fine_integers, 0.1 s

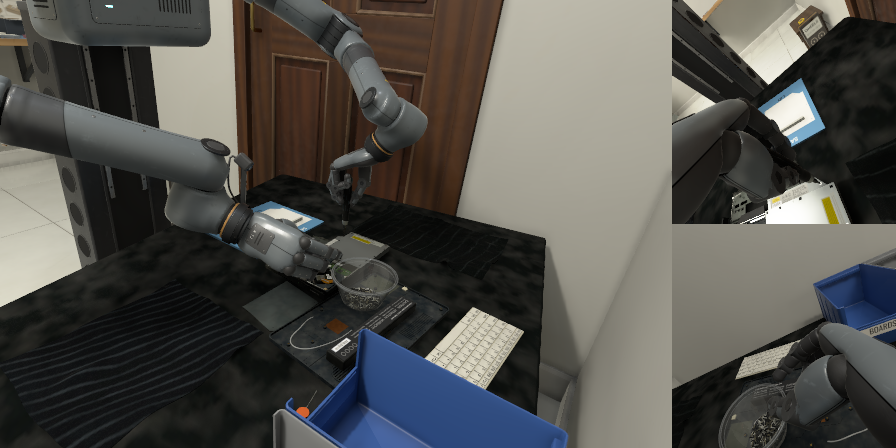R 552 -1 627, 30 81 -50, 94 -35 1, 8, tips 17 29 123, 25 63 125, 6 44 75, -13 40 66. L 420 255 610, -2 -3 -100, 99 16 -3, 8, tips 17 -34 123, 25 -58 124, 6 -59 124, -14 -43 56. Base. Camera 883 -468 960, -50 74 -44, 81 59 7
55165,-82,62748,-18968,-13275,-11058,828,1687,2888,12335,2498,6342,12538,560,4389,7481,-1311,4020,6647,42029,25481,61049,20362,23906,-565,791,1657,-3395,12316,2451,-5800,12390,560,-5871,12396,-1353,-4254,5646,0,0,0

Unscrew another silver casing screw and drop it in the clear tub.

55160,-70,62717,-18975,-13277,-11056,834,1625,2958,12411,2478,6351,12537,560,4392,7435,-1317,4020,6608,41911,25574,61003,14582,27729,-542,0,2308,-7001,10606,2347,-3860,11489,560,-3958,11327,-1340,-4239,5664,1,13,0
